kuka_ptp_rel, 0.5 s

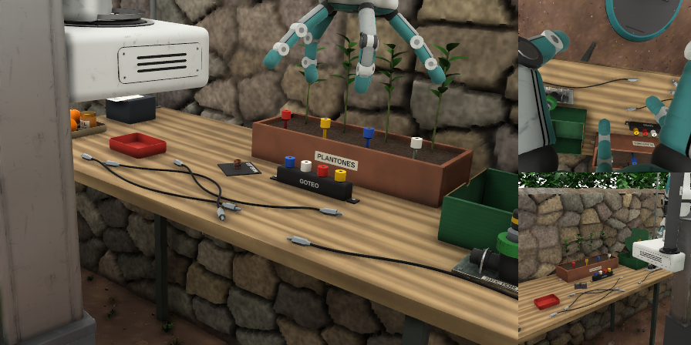R joints 37 2 136 -8 47 -85, 311 -224 340, -12 -4 -99, 60 80 -10, 118, tips 0 -70 147, 112 -36 129, 39 52 147, -39 52 147, -112 -36 129. Torso joints 901. Base. Camera -327 -732 476, 65 69 -33, 74 -67 4

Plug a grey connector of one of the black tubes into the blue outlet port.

PTP_REL {A1 -22.52, A2 -1.05, A3 5.33, A4 1.26, A5 -0.86, A6 47.29}
GRIP(81.7)
SET_thumb({thumb_x 0.0, thumb_y 12.6, thumb_z 0.0})
SET_middle({middle_x -10.3, middle_y -12.9, middle_z -1.0})
SET_ring({ring_x 10.3, ring_y -12.9, ring_z -1.0})
